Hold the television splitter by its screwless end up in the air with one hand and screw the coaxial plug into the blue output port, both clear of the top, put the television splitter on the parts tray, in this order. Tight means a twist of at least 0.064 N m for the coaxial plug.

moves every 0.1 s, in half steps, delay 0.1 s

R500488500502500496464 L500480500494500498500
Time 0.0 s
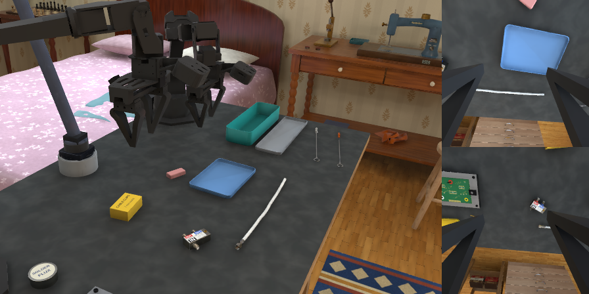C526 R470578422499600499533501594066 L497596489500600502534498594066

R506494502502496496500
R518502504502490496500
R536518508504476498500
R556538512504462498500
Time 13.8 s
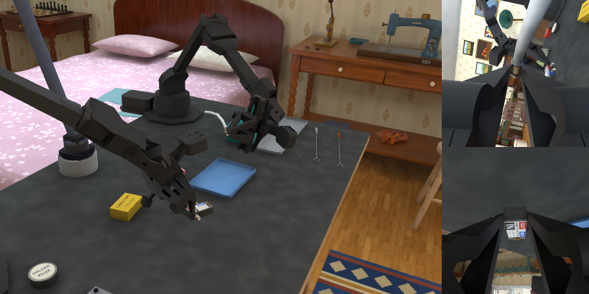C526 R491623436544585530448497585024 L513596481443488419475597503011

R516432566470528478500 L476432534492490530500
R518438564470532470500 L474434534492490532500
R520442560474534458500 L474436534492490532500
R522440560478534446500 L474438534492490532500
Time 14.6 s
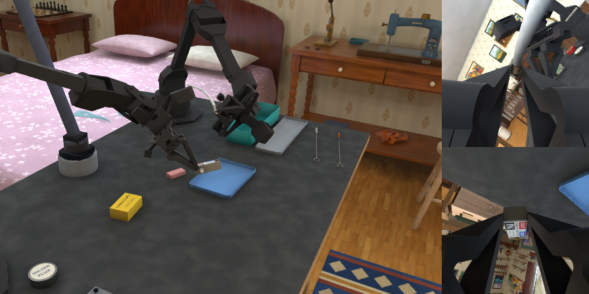C526 R493610453571570490488525596024 L507588490460470413442582499011

R516442564526500414500 L474444528488490530500
R512446564532490416500 L478450520488492530500
R512450560538482424500 L484466506488494528500
R510456554538474434500 L490480492490494524500
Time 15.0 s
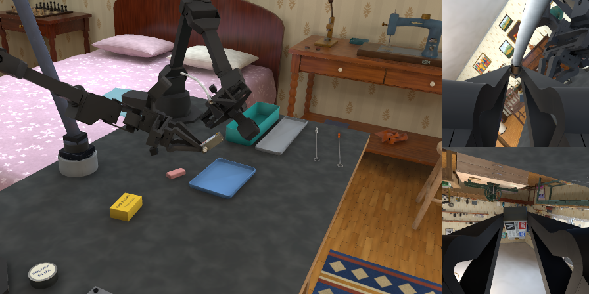C526 R496601464595528489508510599024 L503583495472461412427568493011

R508460548536470446500 L496488484490496518500
R506466542534470458500 L500498480
R504470532528474468500 L504502480
R504474524524478476500 L506494482494500502500
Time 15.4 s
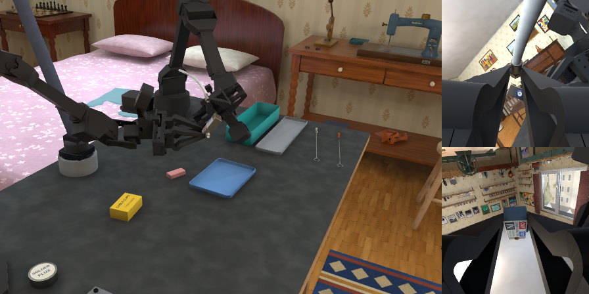C526 R497597472600500504496489599024 L502582493479456413420559489011

R502478518516484482500 L506490486
R502482512512488486500 L504488488
R500486508
hold
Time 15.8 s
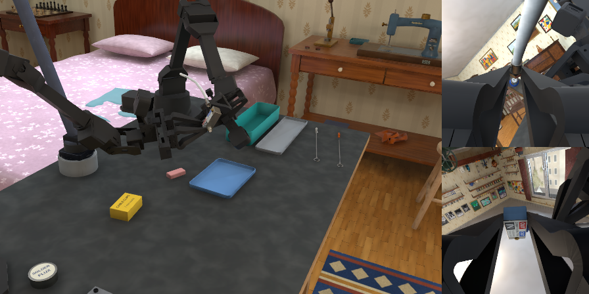C526 R498595476598487515482477596024 L503584491480455413419557489011

hold
hold
L502486490496504498500
L504488482496506500500
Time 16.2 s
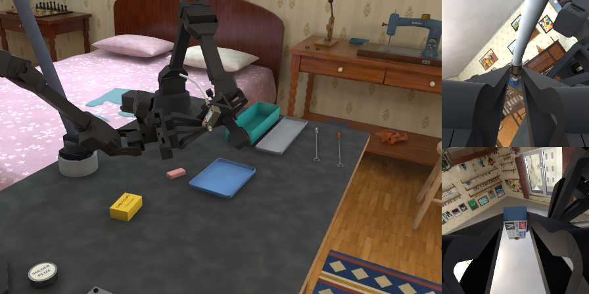C526 R498594476598485516480476595024 L503584490480455413419557489011

L504490480
L506490482
L504488486
L502486490496500498500
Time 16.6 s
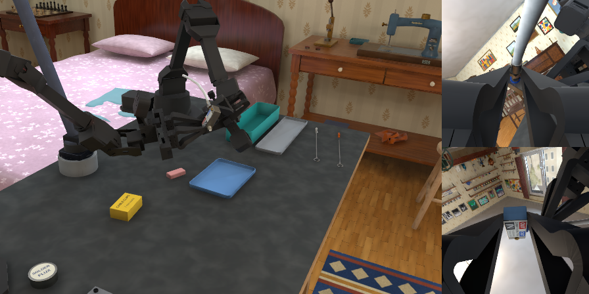C526 R498594476598485516480476595024 L504585488478455413418557491011

L500486492
hold
hold
hold
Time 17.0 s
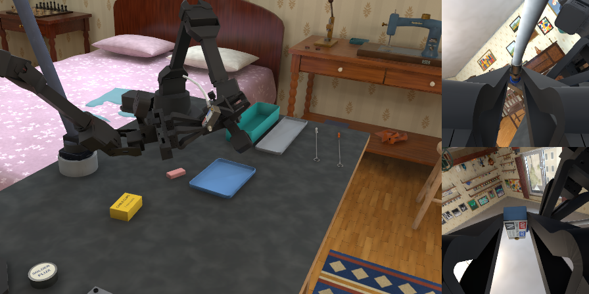C526 R498594476598485516480476595024 L504585487478455413418557491011

hold
L500484498
hold
L500486496
L502486494
L502488490
L502488488
L502488486
L502488486
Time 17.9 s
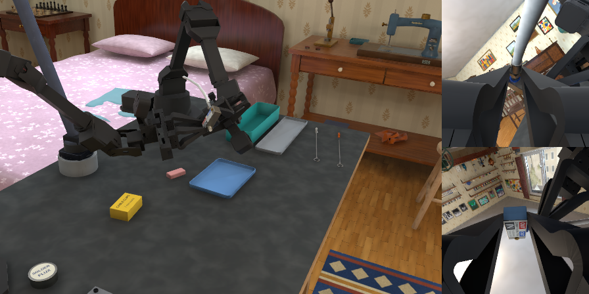C526 R498594476598485516481476595024 L504585486478455413418557491011

L502486488
hold
hold
hold
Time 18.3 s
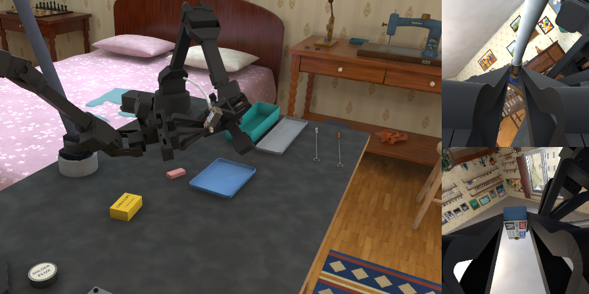C526 R499594475598485515482476595024 L505585485479455413418557490011

L496474496494500498500
L494462498492500496500
L494458500
L494454500
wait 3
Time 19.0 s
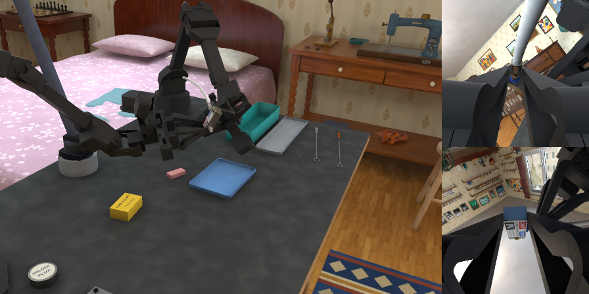C526 R499594476598485516481476595024 L504585485479455413418557491011

hold
L498458502494502490500
R496490504500498498500 L498458502496504482500
L498458500500508470500
L496458500504510456500
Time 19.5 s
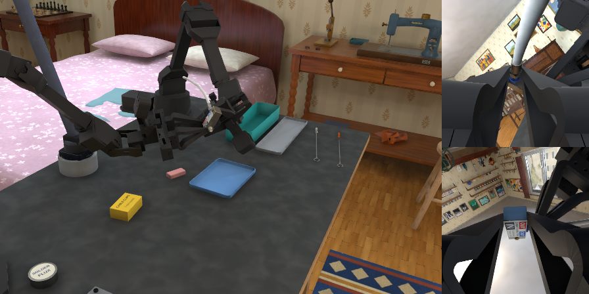C526 R498595476598485516481476595024 L504585485476457413420560493011

L496456500508512440500
L494456500512514426500
L492456500516518412500
L492456500518520404500
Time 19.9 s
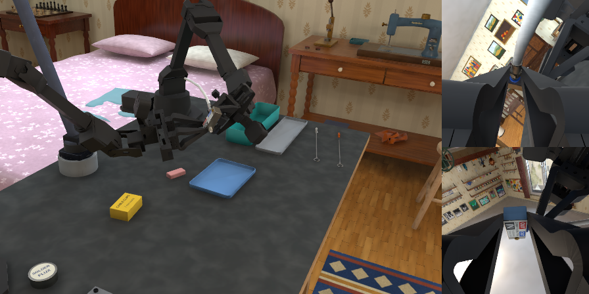C526 R498595475598485516481475595024 L504585484459474412441581504011

L488456498520522398500
L486458498520522396500
L486458498520520394500
L486460498520520394500
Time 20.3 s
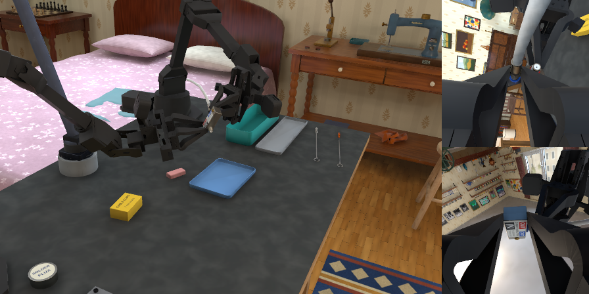C526 R498595475598485516481475595024 L502584484445512418491597521011

L488460500520520394500
L488460500520520394500
L490462500520520394500
L492462500520520394500
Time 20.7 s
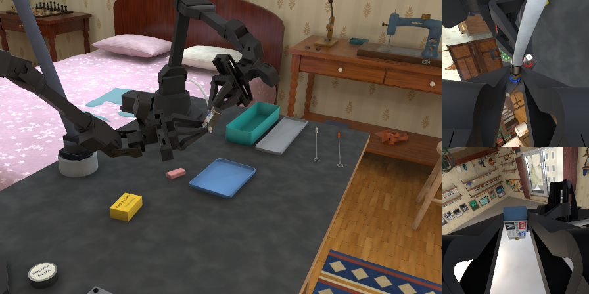C526 R498595476598485516481475595024 L501585484451548428539587531011

L494462500518520396500
R498486504 L496462500518520396500
L498462500518520396500
L500462500518520396500
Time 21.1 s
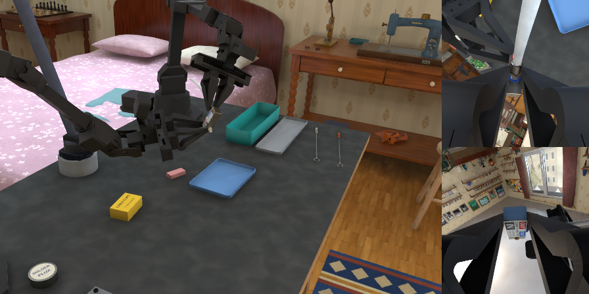C526 R498595476598486516481475595024 L500586484483581444585541533011

L502466502518520396500
L504472506520520398500
L506486504522520400500
L506496504524520404500
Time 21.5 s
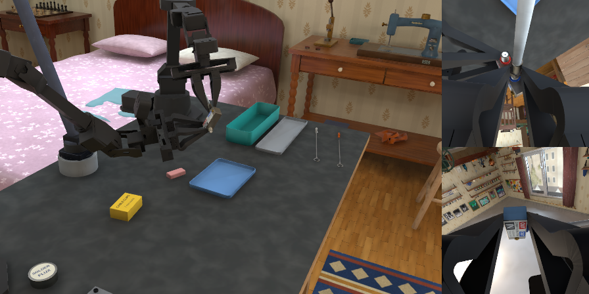C526 R498595476598486516481475595024 L500588484519587455597492525011

L508498504522520412500
L508496504520518422500
L508494502516514434500
L506492500512512446500
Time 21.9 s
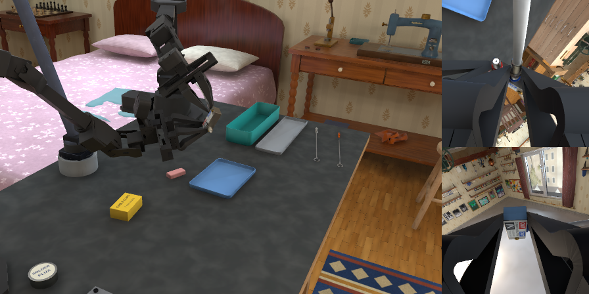C526 R498595476598486516481476595024 L501589485558572462580441509011

L506492500508508460500
L504492500506506474500
L502490500502502484500
L502490500
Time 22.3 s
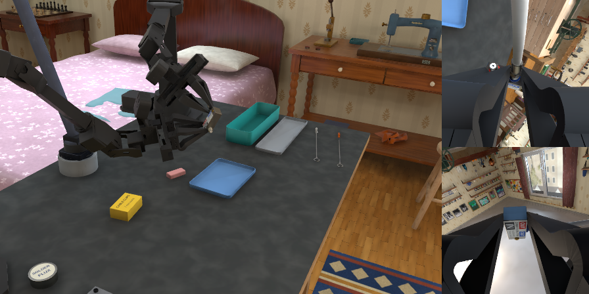C526 R498595476598486516481476595024 L501589485570561462567425502011

hold
hold
hold
hold
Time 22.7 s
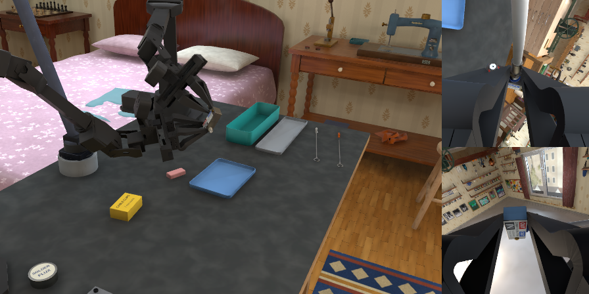C526 R498595476598486516481476595024 L501589485571560463565424501011

hold
L498478510496500498500
L494466516494502500500
L492464518
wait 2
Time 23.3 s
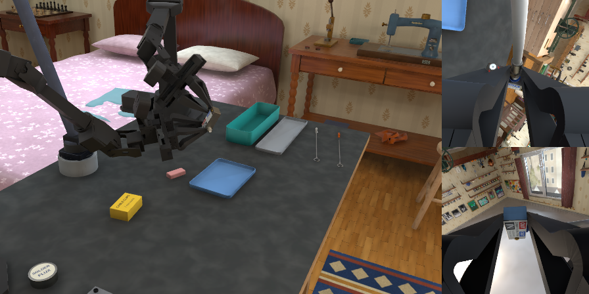C526 R498595477598486517480476595024 L500589487571560463565424501011

hold
hold
L504474500494500498500
L504482494496500498516
L506484492
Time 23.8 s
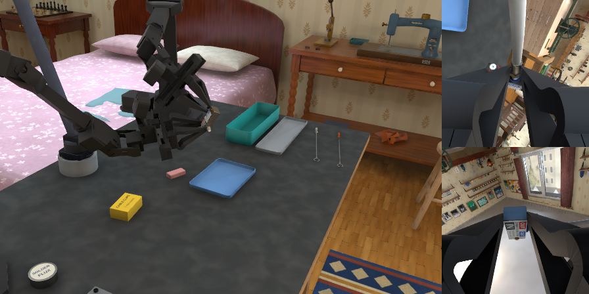C526 R498595477597486517479476595024 L500589487570561463565424500011

hold
hold
L504478494494500502500
L502466494488496516500
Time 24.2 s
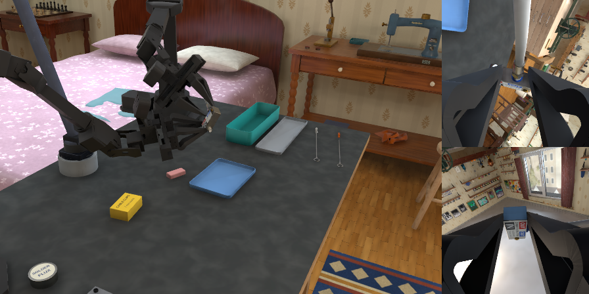C526 R498595476598486517480476595024 L500590487570561463565424500027

L502454496478492536500
L500450496466482572500
L500444496456474606500
L500446494451468632500
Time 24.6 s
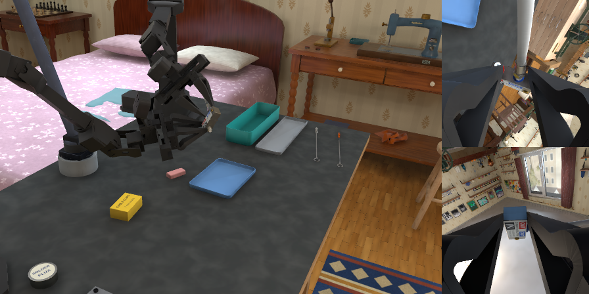C526 R498595476598486517480477595024 L500590486561570463577436505027

L500452492451466642500
L498462492451466646500
L496468492453464648500
L498468492453464648500
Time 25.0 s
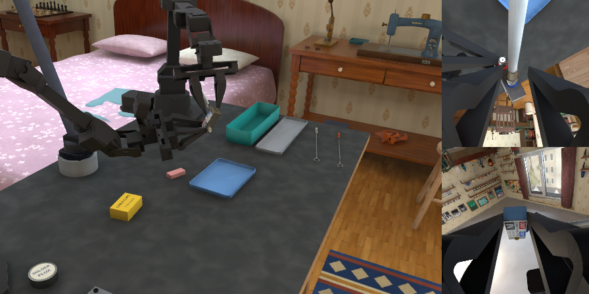C526 R498595476598486517480477595024 L500589486507588453595508529027

L502478494455466650500
L506478496455466648500
L510476496453464648500
L512476498453464648500
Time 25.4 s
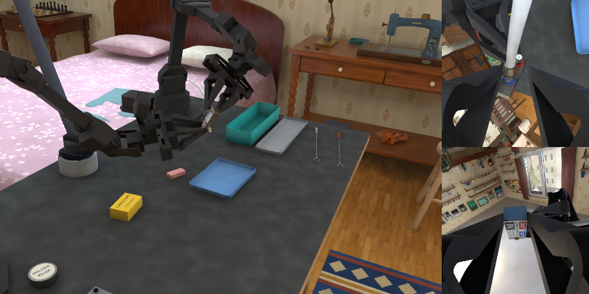C526 R498595476598486517480477595024 L501587486456558432551579533027

L516480500453464644500
L516484500457466632500
L514488502462470612500
L510490502472478584500
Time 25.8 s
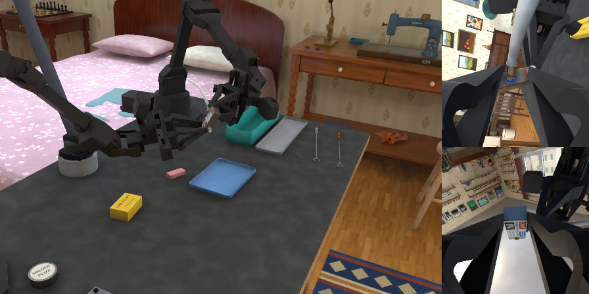C526 R498595476598486517480477595024 L502586486447499415473595515027

L504490502480486558500
L504490502488492534500
L504490502
hold
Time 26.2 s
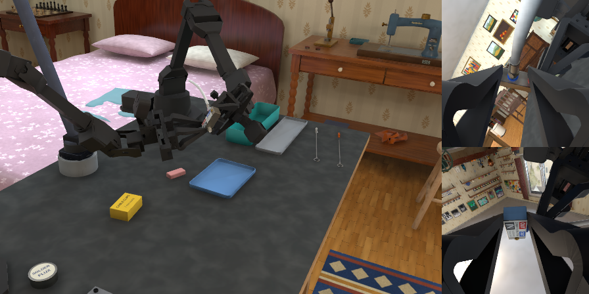C526 R498595476598486517480477595024 L503586486462471412437578501027

hold
L500488498492500500500
L502484498488500500474
L502482498
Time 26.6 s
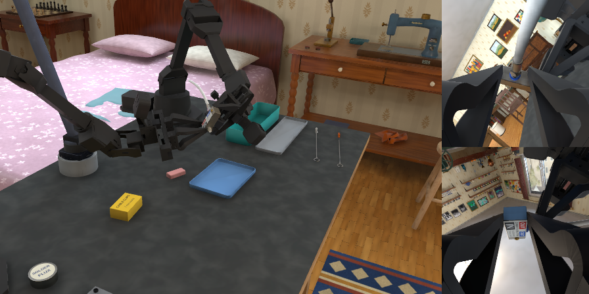C526 R498595476598486517480477595024 L504586486464469412435576500027

L502478496
hold
hold
hold
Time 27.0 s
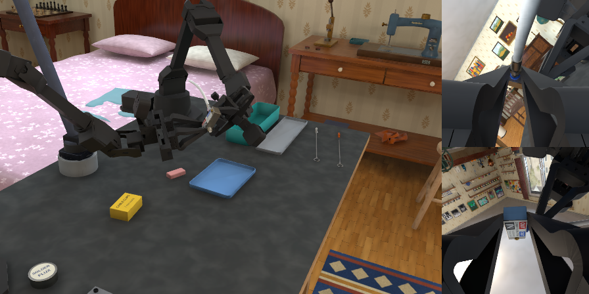C526 R498595476598486517480477595024 L504586486464467413435576498011

L500478498494502496500
L500468500496502486500
L500458502498504474500
L498454500504508452500
L496452500510512430500
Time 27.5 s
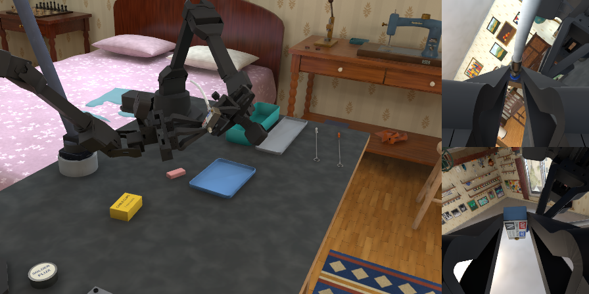C526 R498595476598486517480477595024 L504586486461470413439579501011

L492452500518518402500
L488452498524522382500
L484454498527526366500
L480456498529528360500
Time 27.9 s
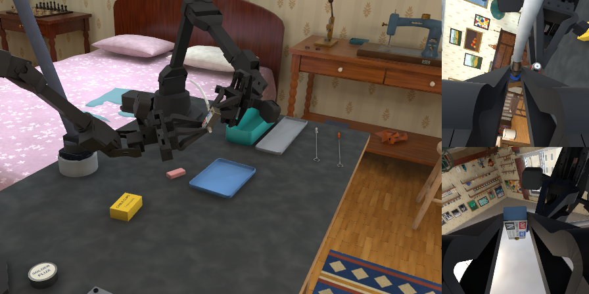C526 R498595476598486517480476595024 L503585485445506417484597517011

L480460498529530358500
L482462498529530356500
L484466498529528356500
L488468500529528356500
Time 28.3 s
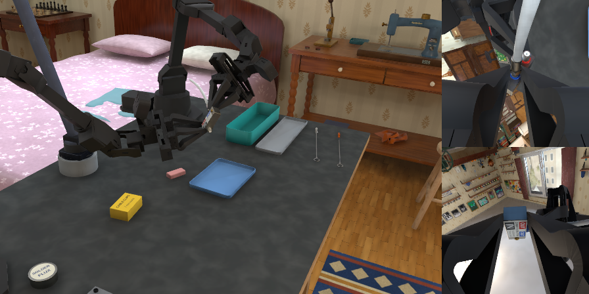C526 R498595476598486517480476595024 L501585485454554430548582531011

L490476502531528358500
L494484504533530360500
L500498504535530360500
L504508502537532362500
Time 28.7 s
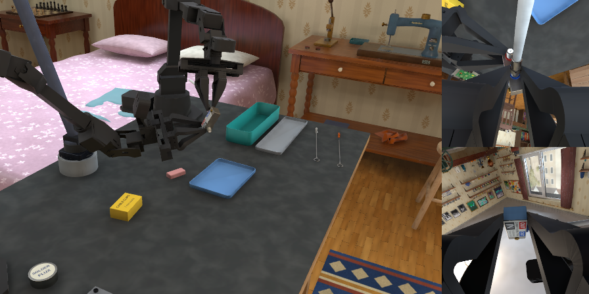C526 R498595477598486517480477595024 L499587486507587452596508528011

L508506502535530370500
L510504504534526384500
L508502504526520410500
L506498504518514436516
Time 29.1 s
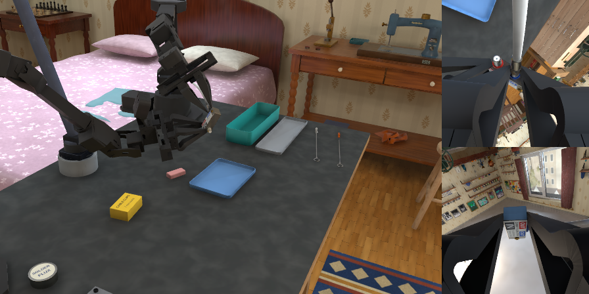C526 R498596476598486517480477595024 L500589486557573462580441509011

L506496502510508462500
hold
hold
L502488502498500498500
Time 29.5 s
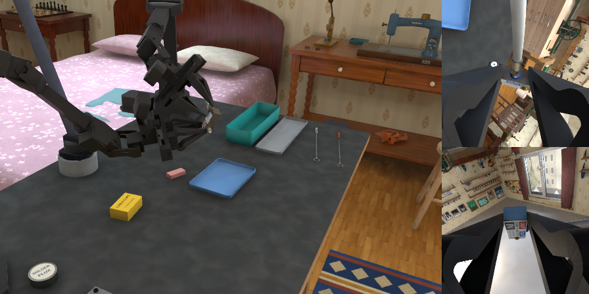C526 R498596476598486517480477595024 L500589486570562463566425501027

L502472500490496514500
L502456498480492536500
L504446496466484574500
L504440494454476608500
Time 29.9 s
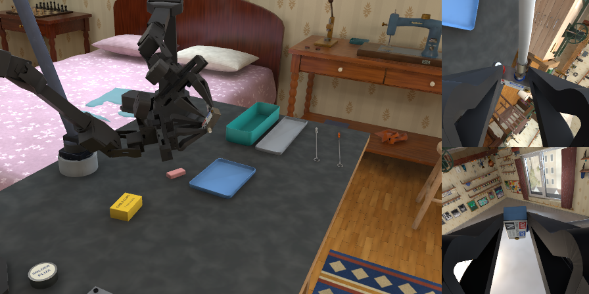C526 R498596476598486517480477595024 L500591486564568464574433503027

L504448494451470632500
L502462492453466644500
L500466490453466648500
L496466492453466648500
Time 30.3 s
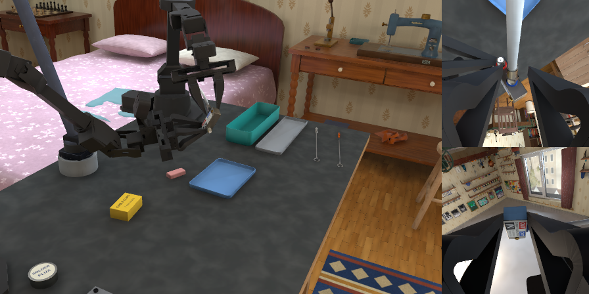C526 R498596476598486517480477595024 L501589486513589455597499526027

L498470490453466648500
L500474494455466650500
L506476496455466650500
L510474496455466650500
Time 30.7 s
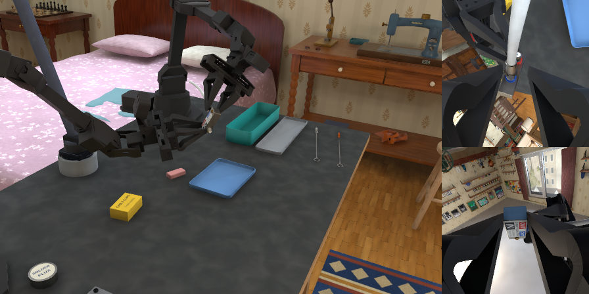C526 R498596476598486517480477595024 L501587486458563434559574533027

L514478498453466648500
L518480500455466644500
L516484502459468630500
L514488502464472614500
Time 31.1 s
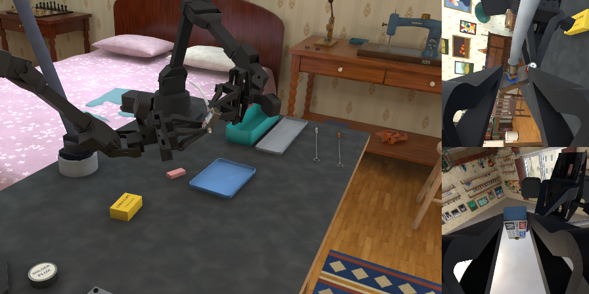C526 R498596476598486517480477595024 L502586485444503417480597517027

L510490502472478584500
L504490500480484558500
L502490502486490534500
hold
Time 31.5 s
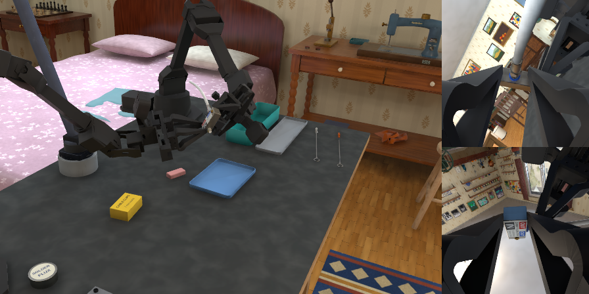C526 R498596476598486517480477595024 L504586485461470413438578501027

hold
hold
L500492500498500500474
hold
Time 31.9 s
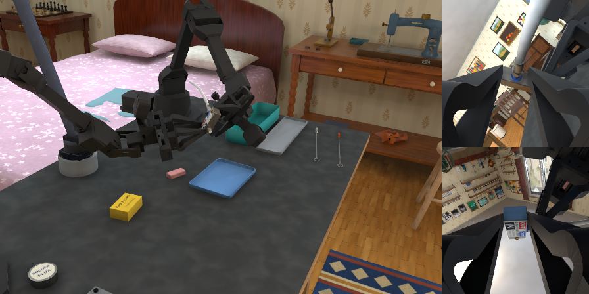C526 R498596476598486517480477595024 L504586486464466413434575498026

hold
hold
L502488502498500498500
L502478502496500490500
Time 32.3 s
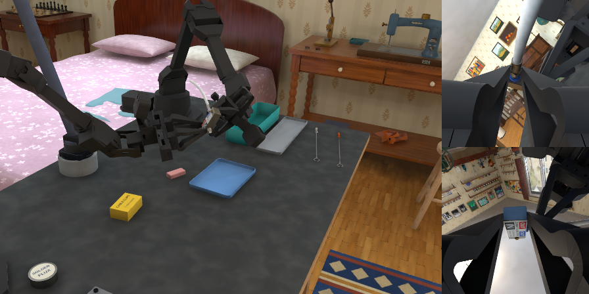C526 R498595476598486517480477595024 L504586486464467413434575499011

L504466502496502476500
L502460502502506454500
L500454500508512430500
L494452500516518402500
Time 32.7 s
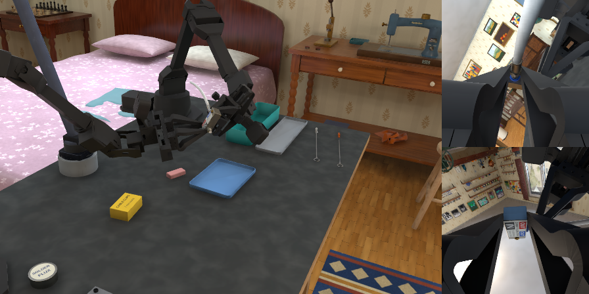C526 R498596476598486517480477595024 L504586485458473413443582502011

L492452500524522380500
L486454500527524366500
L482456498529526360500
L482460498529526356500
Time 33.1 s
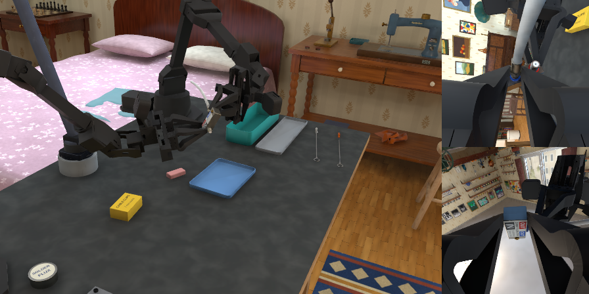C526 R498596476598486517480477595024 L502585485444518419501598521011

L484462498529528356500
L486464500527528356500
L490466500529528356500
L492468502529528356500
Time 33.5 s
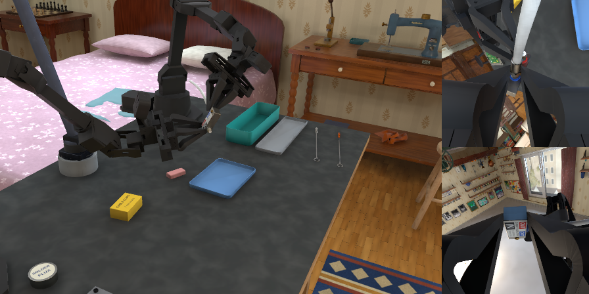C526 R498596476598486517480477595024 L500586485466570437570564533011

L496474502529528356500
L500490502533530358500
L504504502537532360500
L506506504535530370500
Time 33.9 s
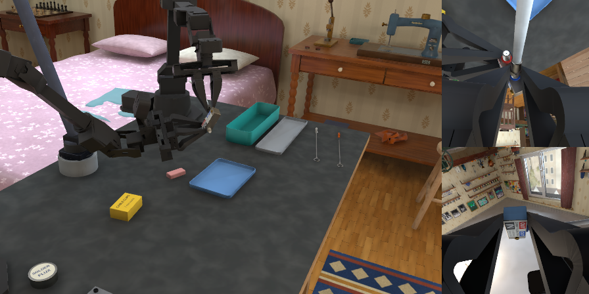C526 R498596476598486517480477595024 L499588486520587455596490524011

L508504504534526384500
L506500502526520408500
L504498502518514434516
L502496502510508462500
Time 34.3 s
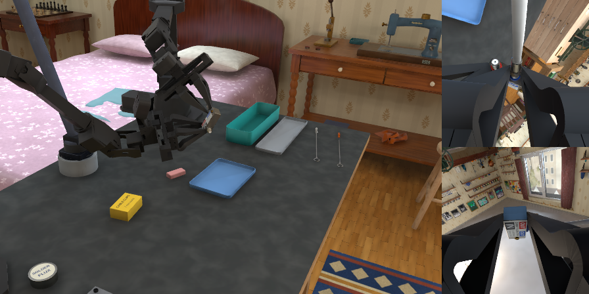C526 R498596476598486517480477595024 L500590486563568463575434506011

L504492500504504480500
hold
L504488502498500498500
L504472500488496516500
